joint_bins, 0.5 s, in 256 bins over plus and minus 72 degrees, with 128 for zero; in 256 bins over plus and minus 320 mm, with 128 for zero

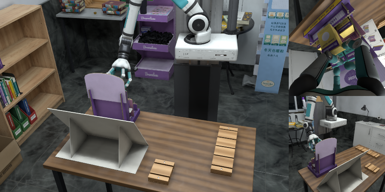R joints 81 35 127 84 40 -152, 282 -414 174, 65 -8 -75, 75 -9 66, 31, tips 0 17 125, 31 -8 146, 16 22 108, -16 22 108, -31 -8 146. Torso joints 761. Base. Camera 1665 83 1035, -81 -21 -54, -21 98 -6

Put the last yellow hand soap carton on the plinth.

117 133 123 138 124 128 50 128 128 128 128 128 128 128 128 128 128 128 128 128 128 128 128 128 128 128
